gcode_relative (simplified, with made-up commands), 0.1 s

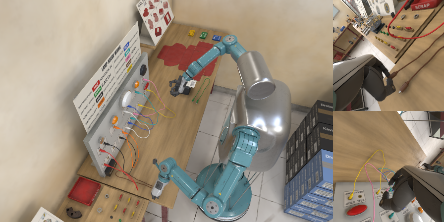R 540 -199 206, 92 7 -38, -32 70 -64, 13, tips 18 27 106, 17 67 108, 6 44 74. L 394 415 34, -3 -16 -99, -18 -97 17, 0, tips 17 -35 106, 19 -56 108, 6 -44 68. Base. Camera 200 877 1329, 20 -61 -77, -95 -32 0

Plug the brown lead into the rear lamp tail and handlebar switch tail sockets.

T1 G91 G1 X0.0 Y0.0 Z0.0 A0.0 B0.0 C0.0 S13.2
T2 G91 G1 X8.0 Y1.8 Z21.5 A0.7 B-0.5 C-5.7 S0.0
T2 M100 (middle) 0.0 0.0 -1.8
